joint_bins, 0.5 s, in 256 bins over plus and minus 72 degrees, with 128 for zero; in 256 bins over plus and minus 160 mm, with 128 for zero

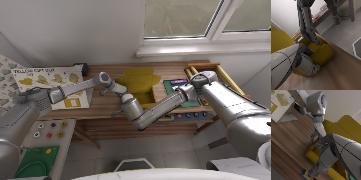R joints 61 29 -100 123 11 -91 110, 484 24 95, 8 1 -100, 99 14 8, 87, tips 10 -1 134, 25 102 135, 7 102 136, -11 103 131. L joints 53 36 -74 65 -66 49 100, 593 48 25, 1 -7 -100, 11 99 -6, 3, tips 18 -45 132, 25 -65 135, 7 -64 134, -11 -62 130. Torso joints 810. Base. Camera 132 -5 703, 62 -5 -78, -8 -100 0

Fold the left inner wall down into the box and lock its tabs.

126 128 127 125 125 132 127 212 128 128 128 128 128 128 128 128 128 128 128 128 128 128 128 127 128 128 127 0 128 128 127 128 128 128 128 128 128 128 128 128 128 128 128 128
